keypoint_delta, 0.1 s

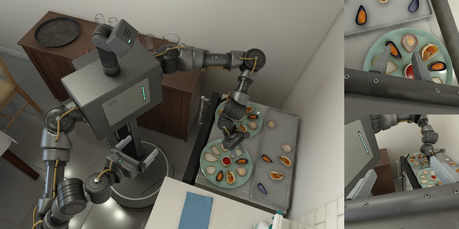R -107 836 402, 55 24 80, 83 -17 -52, 110. L 339 1187 526, 42 79 -45, -74 0 -68, 43. Base. Camera 1256, 0 84 54, 100 0 0

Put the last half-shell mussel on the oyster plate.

R501500500 L555502509499499499500500499 B500500500
